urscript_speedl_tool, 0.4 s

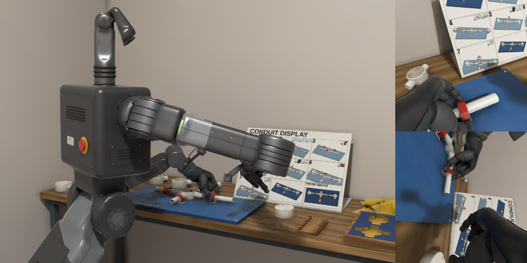R 214 437 1590, 58 77 27, -40 -3 92, 32, tips 15 15 124, 15 79 125, 6 44 74, -10 41 66, -21 39 60. L 55 508 1731, 40 89 -24, -50 -1 -87, 25, tips 16 -20 125, 15 -74 125, 6 -45 63, -10 -42 56, -22 -41 51. Base. Camera 540, 0 15 99, 100 1 0

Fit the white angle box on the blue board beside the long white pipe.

speedl(in_tool([0.000, 0.000, 0.000, 0.00, 0.00, 0.00]), a=5) # right
rq_move(171) # right
set_thumb([0.000, 0.000, 0.000]) # right
set_index([0.000, 0.000, 0.000]) # right
set_middle([0.000, 0.000, 0.000]) # right
set_ring([0.000, 0.000, 0.000]) # right
set_little([0.000, 0.000, 0.000]) # right
speedl(in_tool([0.032, -0.001, -0.060, 0.00, 0.00, 0.00]), a=5) # left
rq_move(167) # left
set_thumb([-0.003, 0.012, 0.000]) # left
set_index([0.000, -0.009, 0.000]) # left
set_middle([0.000, 0.003, 0.024]) # left
set_ring([0.001, 0.004, 0.020]) # left
set_little([-0.002, 0.001, 0.011]) # left
set_base([0.000, 0.000, 0.000])
